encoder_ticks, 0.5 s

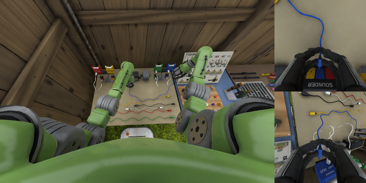R joints 28 20 49 27 77 -140 -61, 551 -339 164, -3 43 -90, -4 90 43, 0, tips 19 -3 146, 18 5 147, -18 10 146, -18 -12 146. L joints -17 6 50 32 34 -106 -39, 547 51 51, 1 0 -100, 0 100 0, 0, tips 18 4 146, 18 -5 147, -18 -11 146, -18 10 145. Torso joints 790. Base. Camera 97 -4 816, 44 -2 -90, -4 -100 0
2361,2280,2609,2354,2921,455,1353,0,19,-3,146,18,5,147,-18,10,146,-18,-12,146,1849,2121,2621,2410,2429,839,1608,0,18,4,146,18,-5,147,-18,-11,146,-18,10,145,790,0,0,2048

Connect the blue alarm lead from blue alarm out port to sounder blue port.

2353,2312,2579,2345,2911,468,1343,0,19,35,114,18,-47,93,-18,-41,99,-18,39,100,1849,2123,2619,2409,2429,840,1607,0,18,-34,114,18,47,95,-18,40,100,-18,-39,101,790,0,0,2048
